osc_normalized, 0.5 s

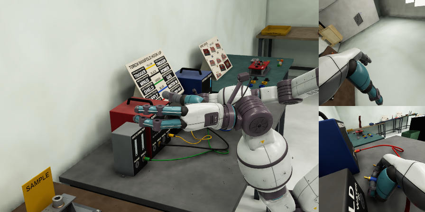R 630 -873 0, 42 -50 -75, -79 -62 -3, 3, tips 24 40 133, 27 73 135, 8 54 92. L 692 376 548, 95 -31 10, -31 -95 -2, 119, tips 21 14 152, 30 -130 154, 6 -130 154. Base. Camera 531 1241 881, 16 -92 -36, -99 -16 -4

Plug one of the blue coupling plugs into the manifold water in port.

[-0.004, -0.002, 0.051, 0.000, 0.000, 0.000, 1.00, 0.007, 0.027, -0.012, 0.008, -0.025, -0.013, 0.000, 0.002, -0.032, 0.000, 0.000, 0.000, 0.000, 0.000, 0.000, -1.00, 0.000, 0.000, 0.000, 0.000, 0.000, 0.000, 0.000, 0.000, 0.000, 0.000, 0.000, 0.000]
